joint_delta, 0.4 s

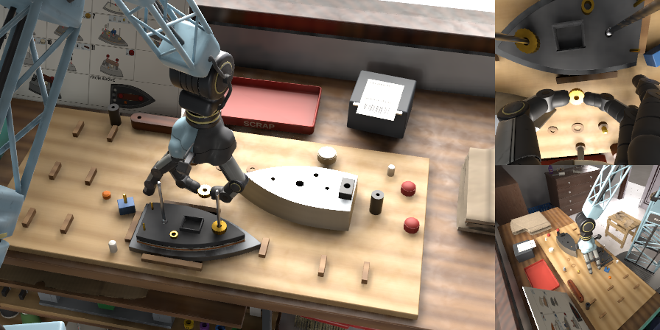R joints 29 42 -2 110 4 32 -98, 582 -306 40, -5 4 -100, 44 90 1, 20, tips 0 -25 158, 30 101 173, 0 19 160, -30 107 171. Torso joints 520. Base. Camera -401 -324 1088, 71 -5 -71, -8 -100 -2

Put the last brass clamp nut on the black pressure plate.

R503423513523466553430485t500505498i500496503m500493497r500498500 B500500500
